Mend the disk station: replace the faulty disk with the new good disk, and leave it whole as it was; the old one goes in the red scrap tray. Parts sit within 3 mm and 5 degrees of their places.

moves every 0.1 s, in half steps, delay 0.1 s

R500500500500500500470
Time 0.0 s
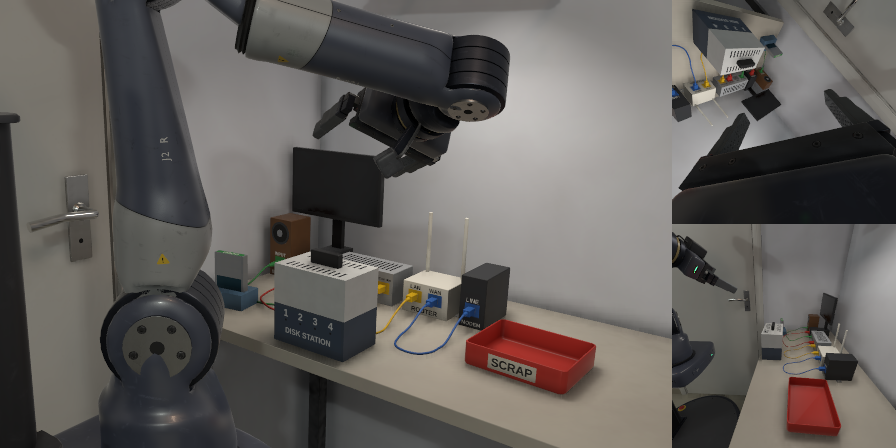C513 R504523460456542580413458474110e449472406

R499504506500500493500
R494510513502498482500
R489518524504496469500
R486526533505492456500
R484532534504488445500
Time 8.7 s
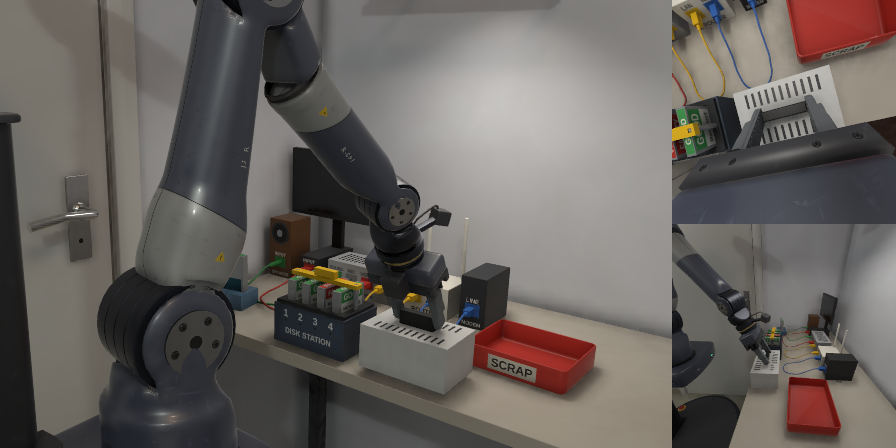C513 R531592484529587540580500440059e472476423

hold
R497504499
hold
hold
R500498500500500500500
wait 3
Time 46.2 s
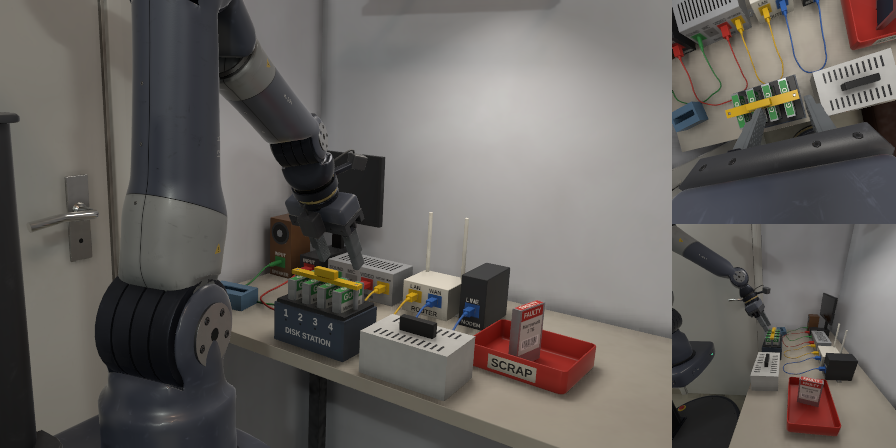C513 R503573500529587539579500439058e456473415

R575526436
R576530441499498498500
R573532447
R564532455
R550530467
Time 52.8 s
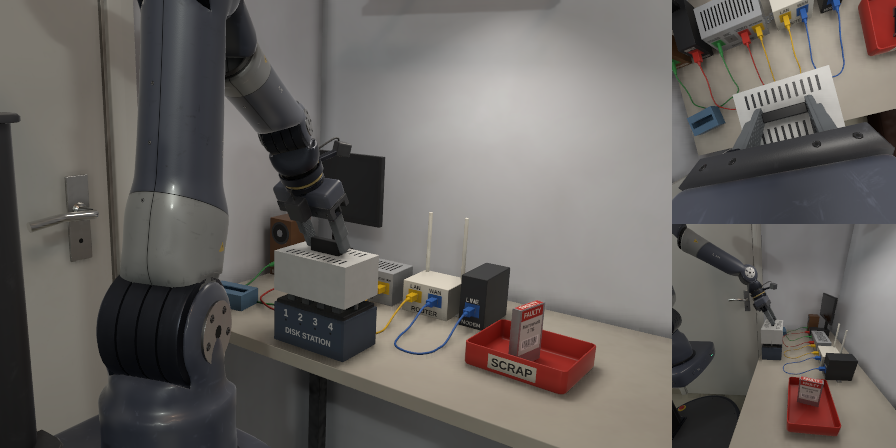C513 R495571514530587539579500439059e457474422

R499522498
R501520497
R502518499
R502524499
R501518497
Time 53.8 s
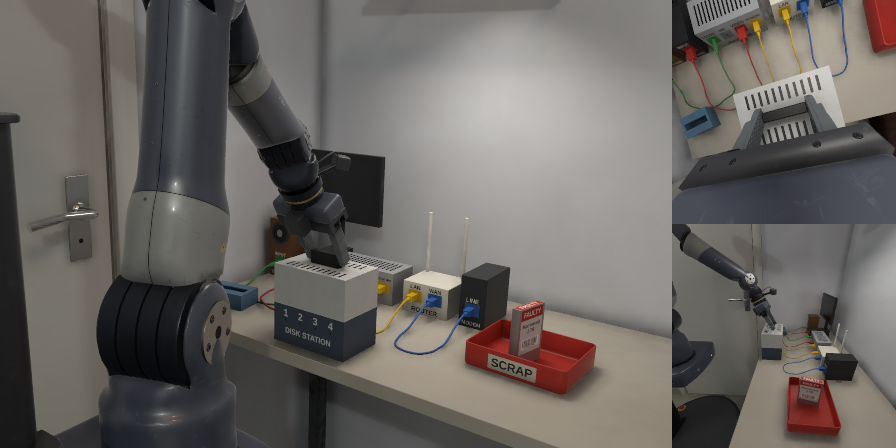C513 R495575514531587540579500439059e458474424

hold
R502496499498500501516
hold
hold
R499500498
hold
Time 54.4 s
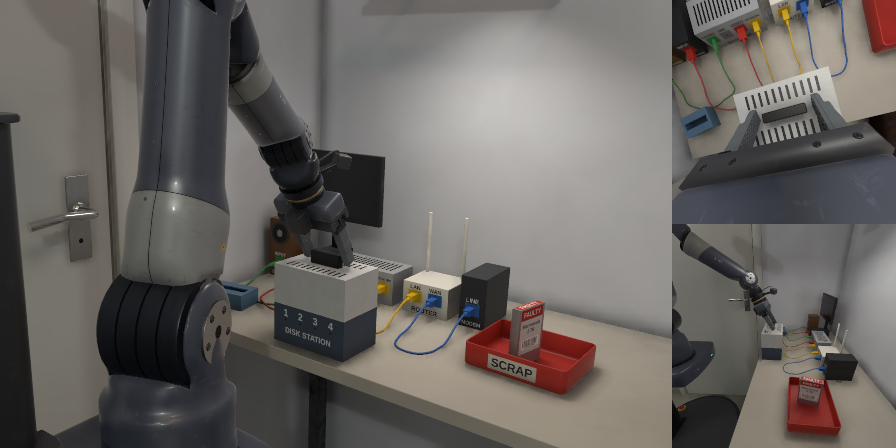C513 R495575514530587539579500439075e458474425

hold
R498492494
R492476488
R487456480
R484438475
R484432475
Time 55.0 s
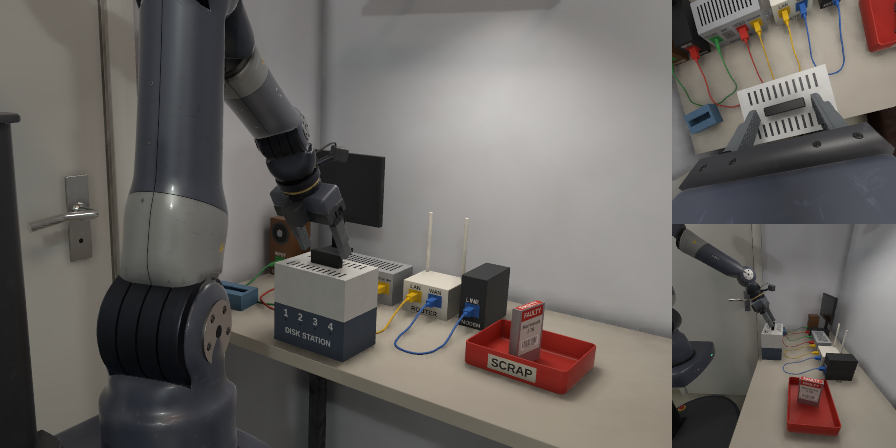C513 R493568511530587539579500439075e455473416

R485432481
R490446485498500501525
R493460490
R497478495500500500500
hold
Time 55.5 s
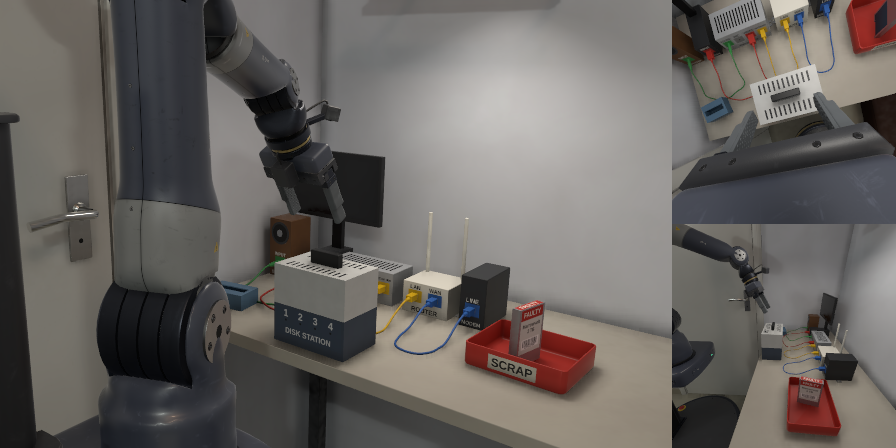C513 R490554507530587539579500439092e452472407

R502498499
hold
hold
hold
hold
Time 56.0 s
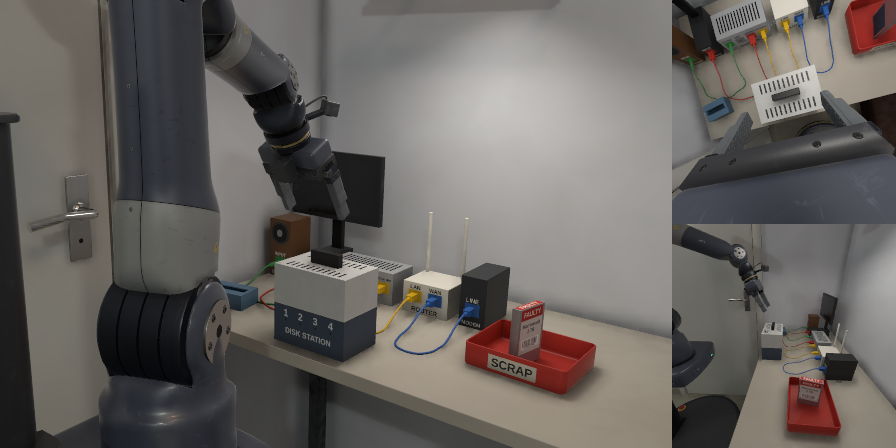C513 R490553507530587539579500439100e452472407

hold
hold
hold
hold
hold
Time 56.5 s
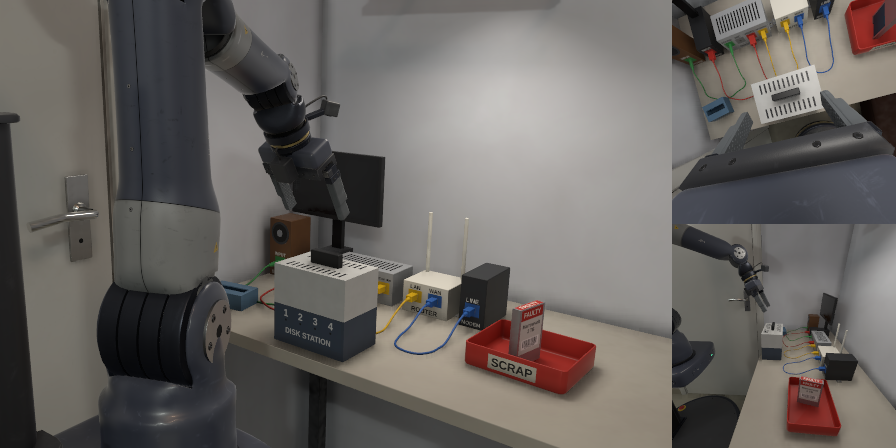C513 R490553507530587539579500439100e452472407

done
